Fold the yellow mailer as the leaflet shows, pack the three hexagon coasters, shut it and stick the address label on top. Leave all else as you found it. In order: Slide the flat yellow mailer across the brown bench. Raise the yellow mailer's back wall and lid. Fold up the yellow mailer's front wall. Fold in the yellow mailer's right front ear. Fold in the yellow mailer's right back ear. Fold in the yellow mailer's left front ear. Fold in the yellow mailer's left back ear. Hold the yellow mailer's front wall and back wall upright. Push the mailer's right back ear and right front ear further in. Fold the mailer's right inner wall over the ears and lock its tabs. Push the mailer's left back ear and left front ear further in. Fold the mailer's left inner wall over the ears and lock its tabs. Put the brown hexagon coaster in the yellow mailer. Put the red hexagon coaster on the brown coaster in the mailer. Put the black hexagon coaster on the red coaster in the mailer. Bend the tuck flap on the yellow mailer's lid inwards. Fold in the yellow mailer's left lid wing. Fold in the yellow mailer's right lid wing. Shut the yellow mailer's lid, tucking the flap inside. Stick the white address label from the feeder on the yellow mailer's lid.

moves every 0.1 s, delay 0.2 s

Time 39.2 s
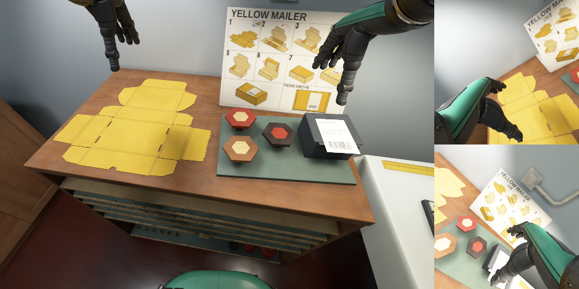C551 R553549327500600500502500600096t515488623i521606624m504606625r487607622l472604602e618539262 L452546346500600499498499400096t515512623i521394624m504394625r488393622l472396602e392538277 E501543

hold
R500510500 L500506498
R500527500 L500517495
R500529499 L500526492
R500515499 L500529491
L500522493
L499511497
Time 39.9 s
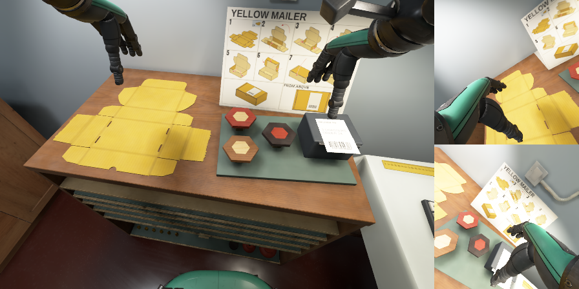C551 R553558327500600500502500600096t515488623i521606624m504606625r487607622l472604602e619542259 L453555344500600499498499400096t515512623i521394624m504394625r488393622l472396602e389542273 E501543

hold
L500500500
hold
R500500500 L500500500
R500501500e501496497 L500501500e500496498
Re501493495 Le499493496
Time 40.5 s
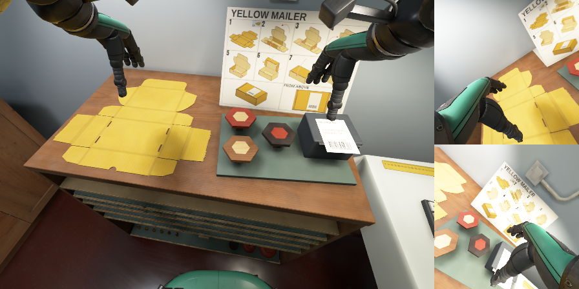C551 R553557327500600500502500600096t515488623i521606624m504606625r487607622l472604602e619542259 L452558343500600499498499400096t515512623i521394624m504394625r488393622l472396602e389543272 E501543

Re501489493 Le499489494
R500501499e501488492 Le499488493
Re501485491 Le499486492
Re501484491 Le499485492
Re500485491 Le500485492
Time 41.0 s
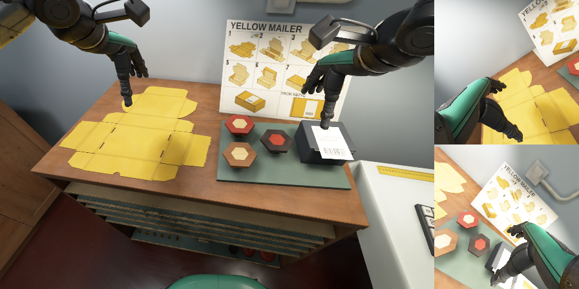C549 R553565330500600500502500600096t515488623i521606624m504606625r487607622l472604602e620544259 L453565346499600499498499400096t515512623i521394624m504394625r488393622l472396602e388545272 E501543

Re500484491 Le500484492
Re500483492 L500500500e500483492
R500501499e500484493 L500500500e500485493
R500500499e500486494 Le500487494
Re500489495 L500500500e500489496
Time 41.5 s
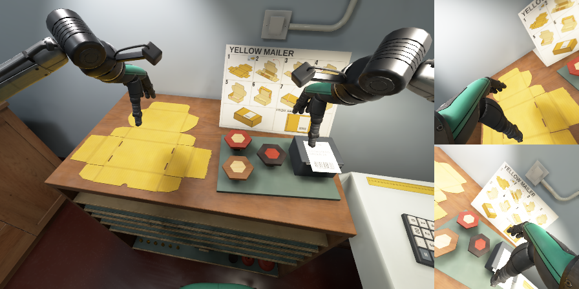C547 R553577334500600500502500600096t515488623i521606624m504606625r487607622l472604602e620547259 L453577350499600499498499400096t515512623i521394624m504394625r488393622l472396602e388549272 E501543

R500499500e500492497 Le500492497
Re500495498 L500499500
hold
hold
hold
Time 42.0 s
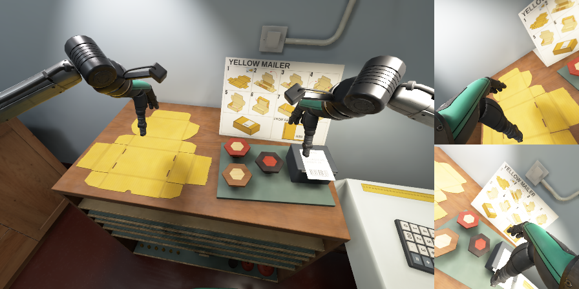C546 R553583336500600500502500600096t515488623i521606624m504606625r487607622l472604602e620549259 L453583352499600499498499400096t515512623i521394624m504394625r488393622l472396602e388551272 E501543

hold
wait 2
B499505498
B499512494
B498521489
B498528485
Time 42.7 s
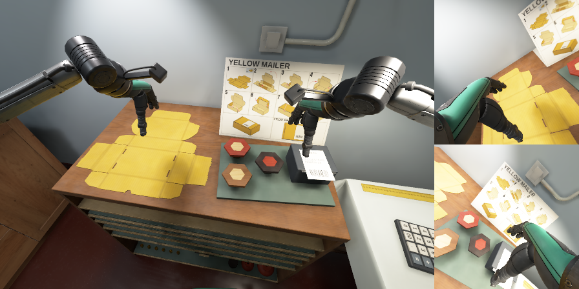C546 R553583336500600500502500600096t515488623i521606624m504606625r487607622l472604602e619549259 L452583352499600499498499400096t515512623i521394624m504394625r488393622l472396602e388551272 E501543

B497536481
B496542478
B496548475
R499499499 B496552472
B496556470
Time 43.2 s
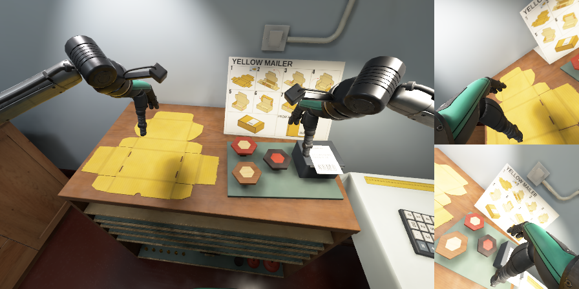C546 R553583336500600500502500600096t515488623i521606624m504606625r487607622l472604602e619549259 L453583352499600499498499400096t515512623i521394624m504394625r488393622l472396602e388551272 E501543

B495558470
B496559470
B496558470
B496556470
B495553472
